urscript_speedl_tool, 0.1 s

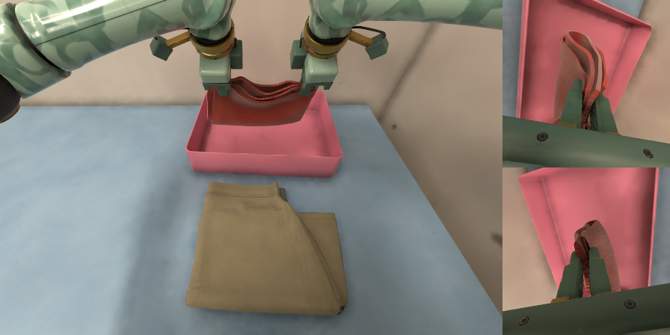R 118 238 431, 2 89 46, 1 46 -89, 9. L -61 238 431, 0 88 47, 0 -47 88, 11. Base. Head 0 50. Camera 486, 0 77 64, 100 0 0

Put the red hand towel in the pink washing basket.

speedl(in_tool([0.000, 0.000, 0.000, 0.00, 0.00, 0.00]), a=5) # right
rq_move(244) # right
speedl(in_tool([0.000, 0.000, 0.000, 0.00, 0.00, 0.00]), a=5) # left
rq_move(241) # left
set_base([0.016, -0.017, 0.00])
set_head([0.00, 0.00])
